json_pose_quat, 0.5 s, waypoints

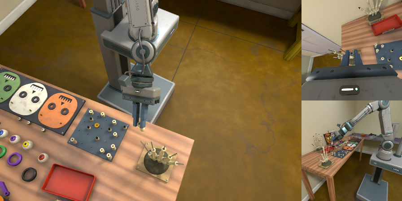R 337 -513 248, 31 -68 -66, -94 -11 -33, 15. Base. Camera 474 -728 871, -20 43 -88, 88 48 3
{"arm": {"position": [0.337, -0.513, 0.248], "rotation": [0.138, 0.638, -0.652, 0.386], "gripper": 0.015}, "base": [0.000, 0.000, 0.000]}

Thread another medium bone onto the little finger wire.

{"arm": {"position": [0.342, -0.543, 0.243], "rotation": [0.139, 0.639, -0.652, 0.383], "gripper": 0.000}, "base": [0.000, 0.000, -0.001]}
